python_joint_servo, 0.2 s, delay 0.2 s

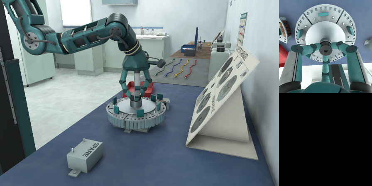R joints -18 14 92 28 -78 136, 472 177 107, -1 -1 -100, -45 -89 1, 31, tips 0 -24 149, 21 12 151, -20 12 152. Torso joints 835. Camera 797 -429 350, -43 84 -33, 89 45 0
arm.servo_j([-0.308, 0.249, 1.611, 0.486, -1.365, 2.366])
arm.gripper.move(0.031)
arm.move_thumb(0.000, -0.024, 0.149)
arm.move_index(0.021, 0.012, 0.151)
arm.move_middle(-0.020, 0.012, 0.152)
torso.move(0.835)

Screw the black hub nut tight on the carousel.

arm.servo_j([-0.385, 0.197, 1.687, 0.174, -1.208, 2.877])
arm.gripper.move(0.034)
arm.move_thumb(0.000, -0.026, 0.150)
arm.move_index(0.023, 0.014, 0.152)
arm.move_middle(-0.022, 0.013, 0.152)
